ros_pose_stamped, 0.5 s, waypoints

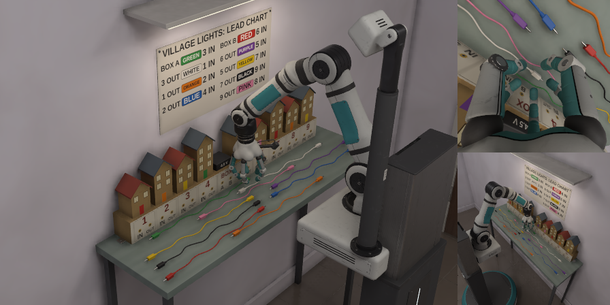R 531 4 932, -4 -11 -99, 22 97 -12, 50, tips 0 -33 146, 32 -11 146, 20 27 147, -19 27 147, -31 -10 147. Base. Camera -800 1597 2229, 58 -64 -50, -74 -67 1
pose: {position: {x: 0.5308, y: 0.0037, z: 0.9316}, orientation: {x: -0.111, y: -0.992, z: 0.058, w: 0.011}}
gripper: {position: 0.0503}
thumb: {thumb_x: 0.0000, thumb_y: -0.0331, thumb_z: 0.1464}
index: {index_x: 0.0316, index_y: -0.0105, index_z: 0.1465}
middle: {middle_x: 0.0195, middle_y: 0.0268, middle_z: 0.1467}
ring: {ring_x: -0.0195, ring_y: 0.0268, ring_z: 0.1467}
little: {little_x: -0.0315, little_y: -0.0103, little_z: 0.1468}
base: {forward: 0.0000, left: 0.0000, turn_left: 0.000}

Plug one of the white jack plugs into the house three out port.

pose: {position: {x: 0.5366, y: 0.0047, z: 0.9203}, orientation: {x: -0.073, y: -0.995, z: 0.063, w: 0.004}}
gripper: {position: 0.0506}
thumb: {thumb_x: 0.0000, thumb_y: -0.0339, thumb_z: 0.1464}
index: {index_x: 0.0320, index_y: -0.0108, index_z: 0.1464}
middle: {middle_x: 0.0197, middle_y: 0.0269, middle_z: 0.1466}
ring: {ring_x: -0.0197, ring_y: 0.0269, ring_z: 0.1466}
little: {little_x: -0.0319, little_y: -0.0099, little_z: 0.1468}
base: {forward: -0.0003, left: -0.0002, turn_left: 0.000}
